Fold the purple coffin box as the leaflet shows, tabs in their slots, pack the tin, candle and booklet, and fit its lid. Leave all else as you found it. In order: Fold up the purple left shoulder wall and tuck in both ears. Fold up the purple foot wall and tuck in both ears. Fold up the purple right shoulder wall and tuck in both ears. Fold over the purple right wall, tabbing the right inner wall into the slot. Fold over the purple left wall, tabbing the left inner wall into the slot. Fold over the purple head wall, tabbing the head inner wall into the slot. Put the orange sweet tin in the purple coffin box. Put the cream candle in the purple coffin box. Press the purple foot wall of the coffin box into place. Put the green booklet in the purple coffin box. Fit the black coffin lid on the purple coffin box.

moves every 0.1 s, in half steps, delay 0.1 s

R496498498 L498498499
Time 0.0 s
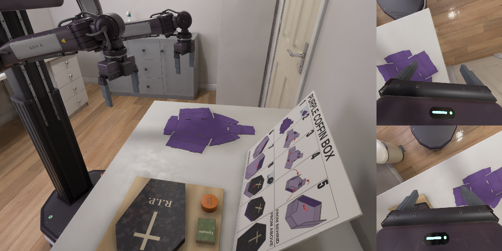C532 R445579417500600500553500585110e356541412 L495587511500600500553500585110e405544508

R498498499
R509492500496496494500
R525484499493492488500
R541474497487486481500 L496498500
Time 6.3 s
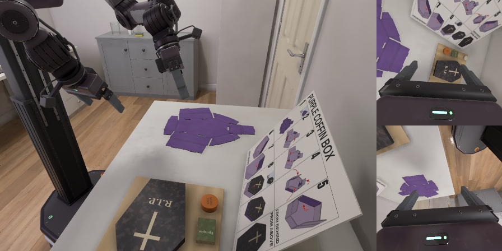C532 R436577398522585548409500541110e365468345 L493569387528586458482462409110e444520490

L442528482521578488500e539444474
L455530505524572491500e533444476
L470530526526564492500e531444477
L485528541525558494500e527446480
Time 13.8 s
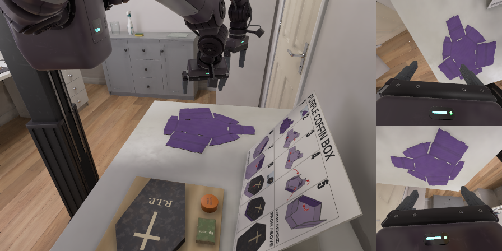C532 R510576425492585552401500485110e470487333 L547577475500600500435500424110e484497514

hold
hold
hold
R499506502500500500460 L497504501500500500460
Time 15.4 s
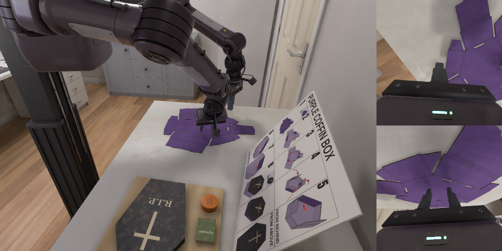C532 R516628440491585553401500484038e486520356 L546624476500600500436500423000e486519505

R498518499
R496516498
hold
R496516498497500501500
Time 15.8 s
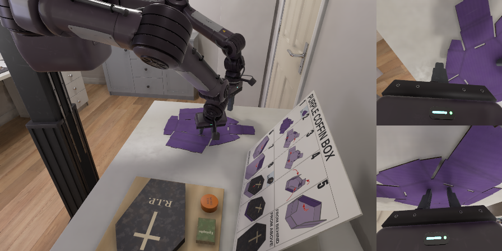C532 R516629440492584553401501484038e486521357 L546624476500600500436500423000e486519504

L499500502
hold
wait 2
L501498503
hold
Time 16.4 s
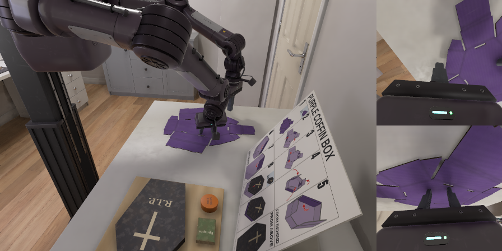C532 R516629440492584553401500484038e486521357 L546624476500600500436500423000e486519504

hold
hold
L498520499
R496514498 L495538496
L494534495
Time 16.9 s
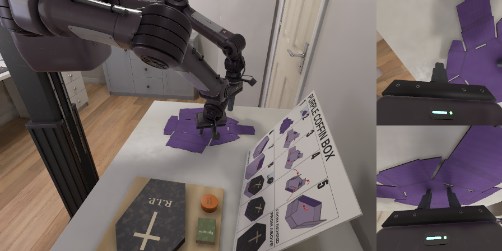C532 R516629440492584553401500484038e486521357 L547626476500600500436500423000e486521503

L494520495
L491510491
L489504490
L489502490
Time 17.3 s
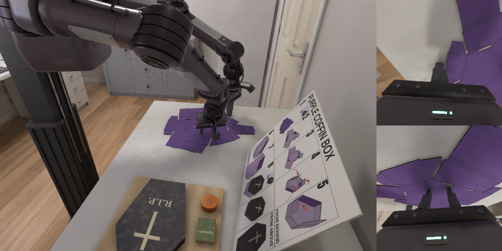C532 R516629440492584553401500484038e486521357 L545631474500600500436501423000e486524501

L489500490499500502500
L491496491
L494492495
L494484495
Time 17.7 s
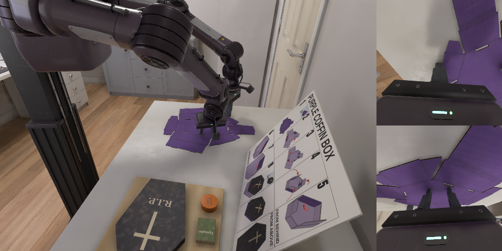C532 R516629440492584553401500484038e486521357 L544631473500600501436501423000e486523502

L493478492
L490474489
L485470484
L480470477
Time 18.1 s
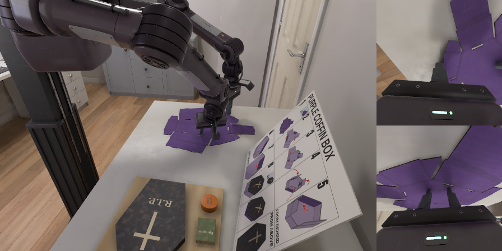C532 R516629440492584553401500484038e486521357 L544627473500600501436501423000e486521504

L475472473
L472480467
L469490463
L465500461
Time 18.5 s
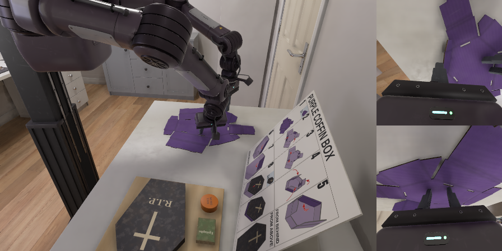C532 R516629440492584553401500484038e486521357 L539620467500600501436501423000e486516506

L470508466
L474516470
L477520474
L485518484
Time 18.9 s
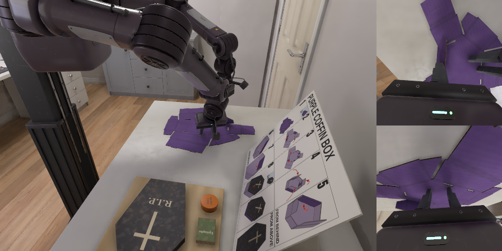C532 R516629440492584553401500484038e486521357 L533622460500600500436500423000e486518505

L493512492
L498508499
L499508502
L499506502
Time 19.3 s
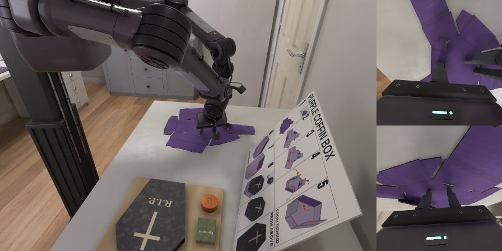C532 R516629440492584553401500484038e486521357 L531624458500600500436500423000e486519504

hold
hold
hold
hold
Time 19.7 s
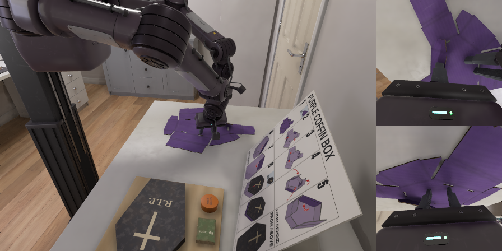C532 R516629440492584553401500484038e486521357 L531624458500600500436500423000e486519504

hold
hold
L501502503500500500540
L500484504500500500540
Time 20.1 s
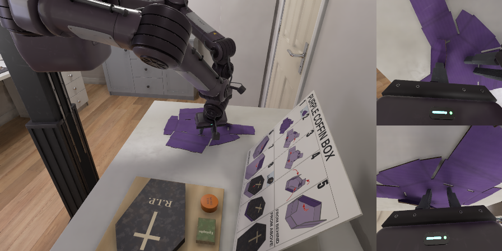C532 R516629440492584553401500484038e486521357 L531624458500600500436500423000e486519504

L501464507500498500540
L498456514500488500540
L493462525501476498535
L488480539500462500500
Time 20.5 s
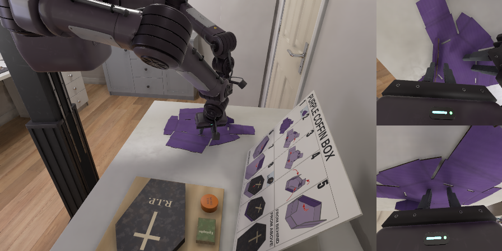C532 R516629440492584553401500484038e486521357 L531617460500600500441500419036e486515510

L486496549500454500500
L485502546500456500500
L487508538500460500500
L495532520500456500500
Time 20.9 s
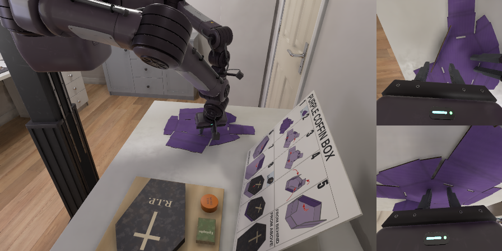C532 R516629440492584553401500484038e486521357 L529616469500600500470500405050e482517520

L502556501500450500500
L504554491500440500500
L502536487500432500500
L499518488500432500500
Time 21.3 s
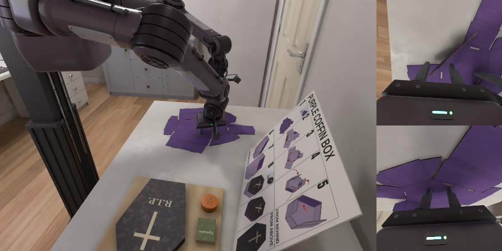C532 R516629440492584553401500484038e486521357 L529626470500600500512500401050e482526517

L495504487500438500500
L493500486500442500500
L496500485500442500500
L497500483500446500500
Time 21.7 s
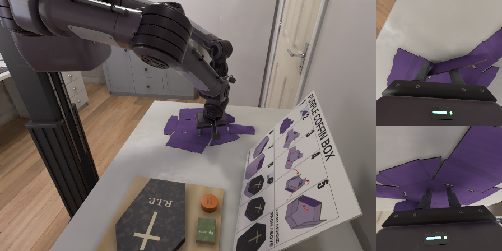C532 R516629440492584553401500484038e486521357 L528628467500600500557500418050e481530515

L499500484500452500500
L501500485500462500500
L502498487500472500500
L496494498
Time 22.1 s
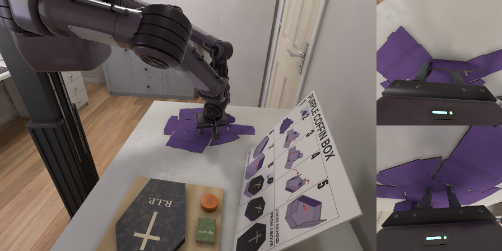C532 R516629440492584553401500484038e486521357 L528628464500600500581500441050e481532513

L489486510
L488454512498506499500
L497426505498504499500e508448519
L515446496500476500500e522444486
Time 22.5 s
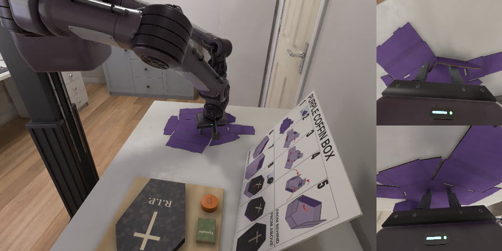C532 R516629440492584553401500484038e486521357 L526621465501600499581499442050e481526518

L535482488502444501500e518480462
L546500482501426503500e515508445
L550500479500420500500e517510437
L548500478500420500500
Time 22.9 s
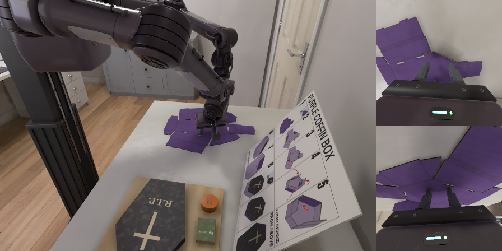C532 R516629440492584553401500484038e486521357 L535616462500600500598500482050e485524508

L544500481500424500500
L535500486500438500500
L527504489501458498500
L511530496501496498500
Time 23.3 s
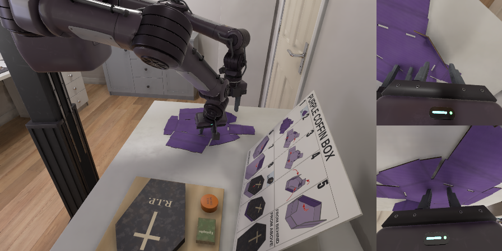C532 R516629440492584553401500484038e486521357 L544616457500600500594500534050e486526495

L496554503500534500500
L488552506500560500500
L488534503499570497500
L485518499498568499500
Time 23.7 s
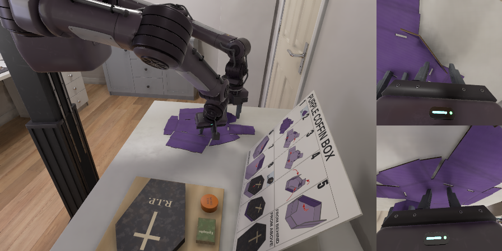C532 R516629440492584553401500484038e486521357 L544625457500600501599500513050e485529492

L481508498500564500500
L482502496500560500500
L478502499502558501500
L477502502502556501500
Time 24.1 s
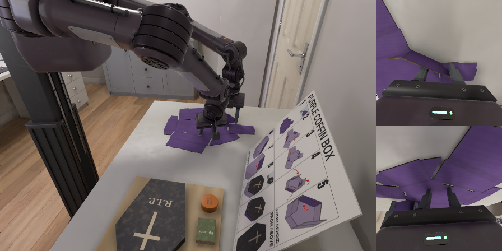C532 R516629440491584553401500484038e486521357 L541627456501600499591499459051e485528496

L476502504501552503500
L474500508501542503500
L475500510500532500500e502486519
L479500512500520500500
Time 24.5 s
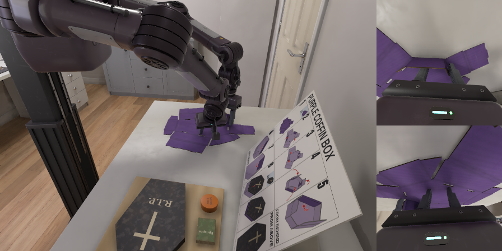C532 R516629440491584553401500484038e486521357 L537628456500600500571500429050e486525500

L484498510
L509494495500494500500
L529486481500488500500
L524454482500488500500
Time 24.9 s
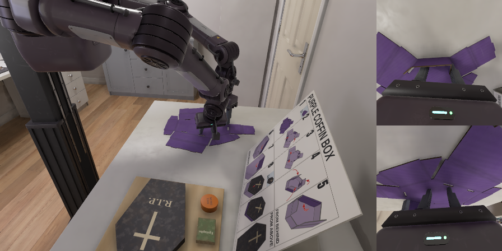C532 R516629440492584553401500484038e486521357 L537627456500600500569500427050e486525498

L511426492500490500500
L504446502
L499482502
hold
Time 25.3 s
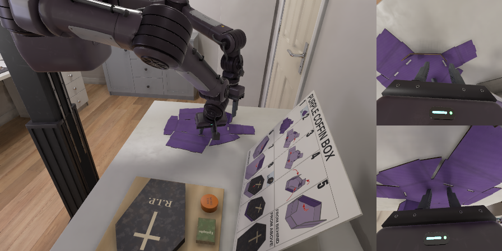C532 R516629440492584553401500484038e486521357 L539616454500600500573500431050e487520499

hold
hold
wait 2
L497502501
hold
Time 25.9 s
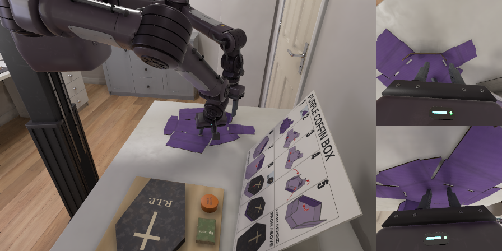C532 R516629440491584553401500484038e486521357 L539616454500600500573500431050e487520499

hold
hold
L451500506500488500460
L401500508500476500460
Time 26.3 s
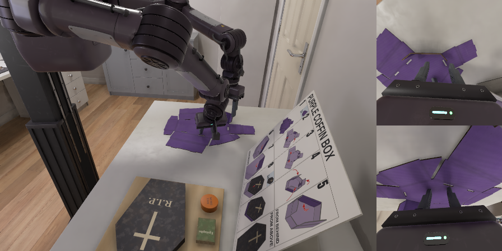C532 R516629440491584553401500484038e486521357 L535617454500600500575500434050e486520503

L380500510498472499460
L377500508500470500500e476514570
L377500508499470502464e481496553
L378502506499470502500e485490541
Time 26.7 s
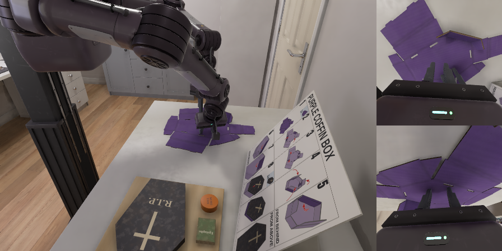C532 R516629440492584553401500484038e486521357 L508616456501600500588499452009e481521520

L377502508501470503500e489484532
L377502508501472503500e489494528
L383500509499472502500e486510520
L393502507500474500500e494504513
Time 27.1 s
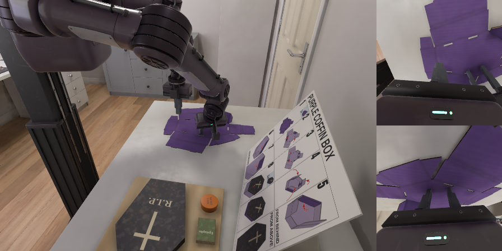C532 R516629440491584553401500484038e486521357 L481617458501600500596499473000e478521527

L418502505500480500500e501496498
L445502503501486503500e504496497
L472514502
L491526500
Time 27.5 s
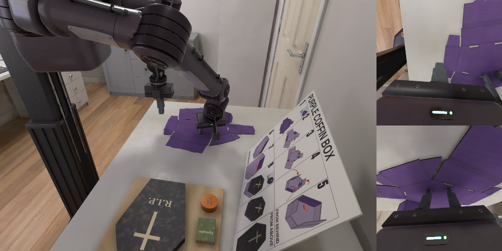C532 R516629440491584553401500484038e486521357 L469617459501600500599500484000e479520526

L498526499500500500500
L500522500
L499516502
L500510500
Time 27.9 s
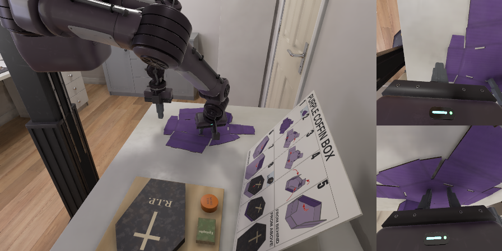C532 R516629440491584553401500484038e486521357 L468623459500600500599500484000e478524525

hold
hold
L499500502
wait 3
L503520499
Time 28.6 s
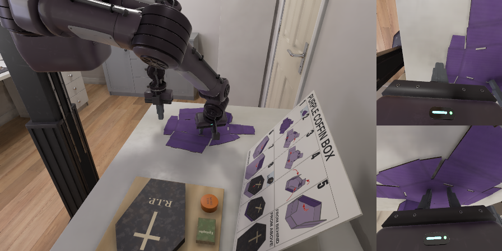C532 R516629440491584553401500484038e486521357 L468624459500600500599500484000e478524526

L506538496
L506534496
L508522497
L510510498
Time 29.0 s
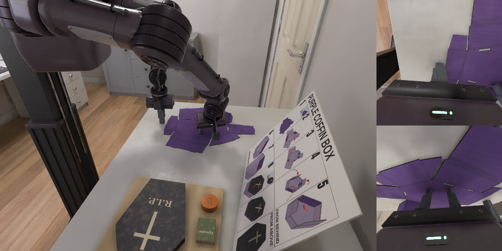C532 R516629440491584553401500484038e486521357 L469630459500600500599500484000e478528524

L512504499
L514502498
L516500499
L512498499
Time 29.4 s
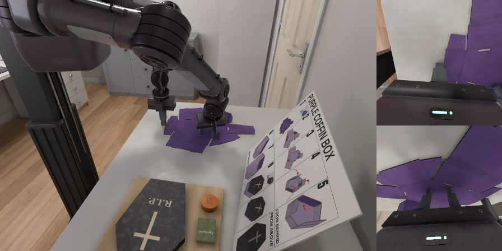C532 R516629440492584553401500484038e486521357 L471631458500600500599500484000e478528524

L512492499
L511484496
R494514499 L511478496
L515472496
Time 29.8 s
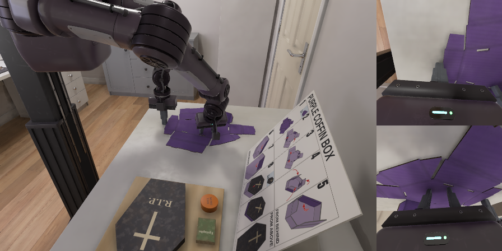C532 R517629440492584553401500485038e486521357 L472629458499600501599501484000e478527524

L520468494
L529468494e506474501
L537470493
L545478490
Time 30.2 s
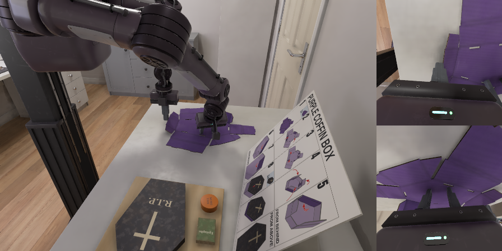C532 R517629440492585553401500485038e486521357 L474623458499600501599501484000e479523524

L549488490
L551498491
L545508493
L540514495
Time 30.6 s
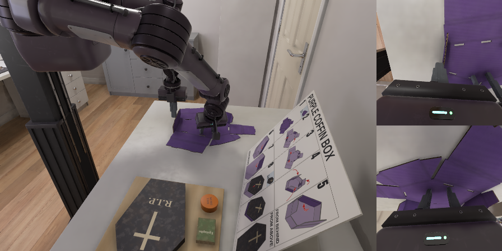C532 R517629440492584553401500485038e486521357 L484620456500600500599500484000e480521523

L533520496
L519520498
L509514500
L502510501
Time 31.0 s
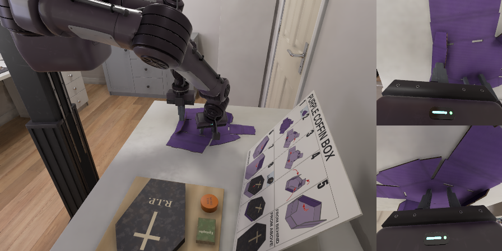C532 R517629440492584553401500485038e486521357 L491624455500600500599500484000e481522520

hold
L499508502
hold
L499508502
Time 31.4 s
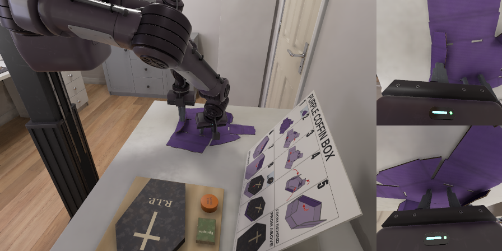C532 R517629440492584553401500485038e486521357 L492624455501600500599499484000e481522520

hold
hold
hold
hold
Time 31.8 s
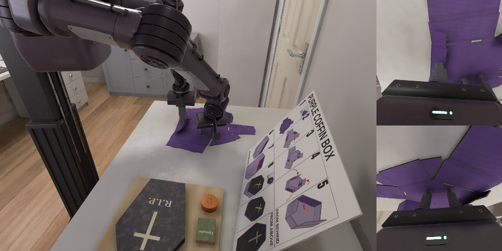C532 R517629440492584553401500485038e486521357 L492624455501600500599499484000e481522520

hold
hold
hold
hold
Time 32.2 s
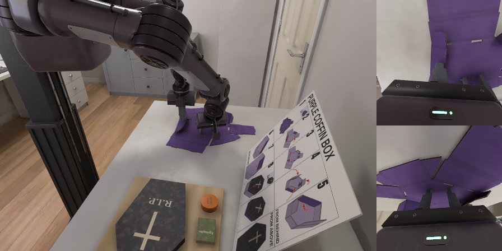C532 R517629440492584553401500485038e486521357 L492624455501600500599499484000e481522520

hold
L495486502499500502540
L493466506499502502540
L493458514500510500540e499466515
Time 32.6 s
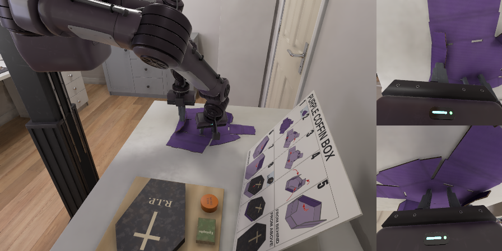C532 R517629440492584553401500485038e486521357 L491623455500600500599500484000e481522521

L488462525500522500540e495466520
L482478538500536500540
L480494548500546500538
L480502548500546500500
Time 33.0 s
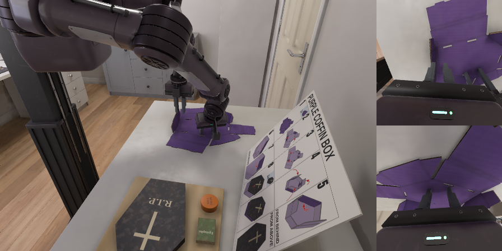C532 R517629440492584553401500485038e486521357 L488616462500600500593500463033e478515529

L483508541500542500500
L491532520500544500500
L498556499500548500500
L502554492500560500500
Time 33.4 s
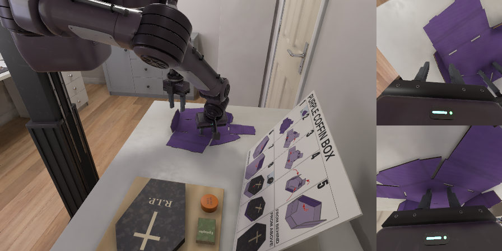C532 R517629440492585553401500485038e486521357 L486621468500600500575500433050e476516531

L503536488500570500500e517500473
L507516490500568500500
L512504493500562500500
L512500493500560500500
